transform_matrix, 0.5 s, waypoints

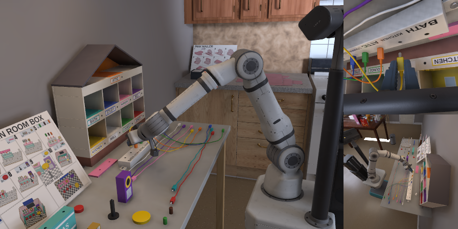R 639 196 77, 75 -34 -57, 41 91 -1, 11. Base. Camera -14 1152 562, 42 -86 -31, -90 -43 -3
matrix: -0.525 0.410 0.746 0.639 0.230 0.912 -0.339 0.196 -0.820 -0.007 -0.573 0.077; gripper: 0.011
base: 0.000 0.000 0.000

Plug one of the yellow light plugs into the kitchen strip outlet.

matrix: -0.526 0.410 0.745 0.638 0.230 0.912 -0.339 0.198 -0.818 -0.007 -0.575 0.062; gripper: 0.000
